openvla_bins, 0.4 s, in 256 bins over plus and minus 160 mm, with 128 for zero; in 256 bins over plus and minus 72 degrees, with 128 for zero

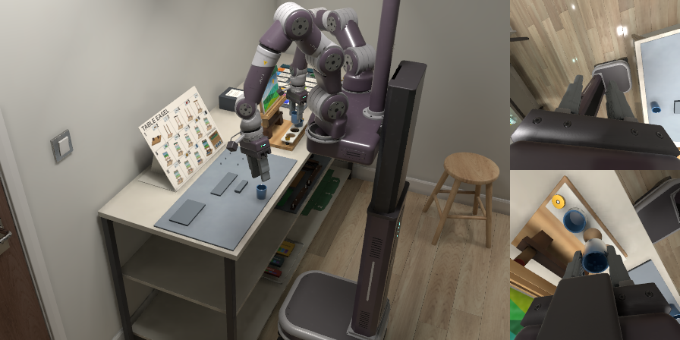R 187 -254 2506, -1 83 56, 61 45 -66, 40. L 17 15 1686, 19 90 38, -57 -21 79, 40. Base. Camera 2112, 0 -83 -56

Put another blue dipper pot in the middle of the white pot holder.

129 127 129 128 129 128 104 128 128 128 128 128 128 109 128 128 128
